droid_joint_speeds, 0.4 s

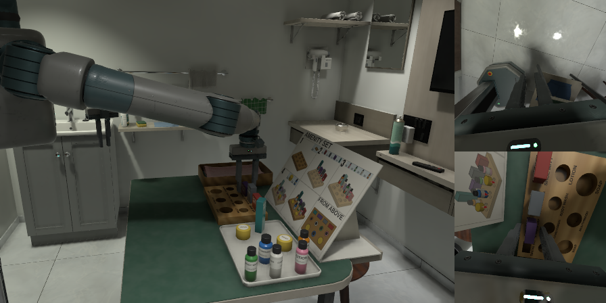R joints 75 28 -90 69 80 -79 153, 720 -213 49, 0 0 -100, -93 36 0, 46. L joints 64 78 -79 138 -104 84 -27, 380 376 132, 0 0 -100, 100 4 0, 22. Torso joints 786. Base. Camera -16 -1094 525, 57 77 -28, 81 -59 2

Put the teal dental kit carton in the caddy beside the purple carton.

[0.00, 0.00, 0.00, 0.01, 0.00, 0.00, 0.00, 0.64, 0.00, 0.00, 0.00, 0.00, 0.00, 0.00, 0.00, 0.83, 0.000, 0.000, 0.000, 0.000]
